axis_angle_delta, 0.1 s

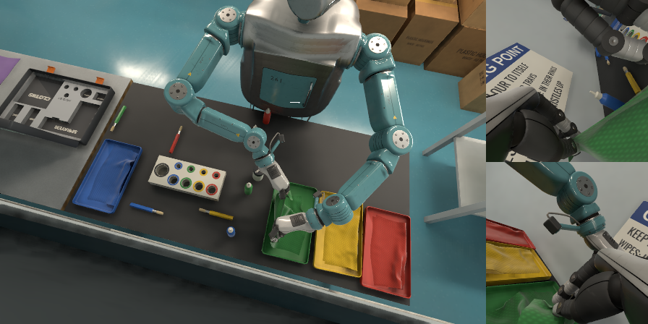R 535 74 152, 17 34 -93, 76 55 34, 0, tips 15 40 125, 22 49 125, 3 47 126. L 686 75 151, 42 -24 -88, -28 89 -37, 0, tips 13 -40 125, 24 -48 125, 4 -48 125. Base. Camera 805 -18 1003, -38 -8 -92, -24 97 2

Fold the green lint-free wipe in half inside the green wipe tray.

right position: 0.0 0.8 -0.3; thumb: 0.3 2.1 -0.8; index: -0.3 -1.2 -0.5; middle: 0.2 -0.8 -0.4
left position: 0.0 0.4 -0.4; thumb: 0.4 -2.0 -0.8; index: -0.4 1.2 -0.6; middle: 0.1 0.5 -0.2
base: 0.0 0.0 0.0
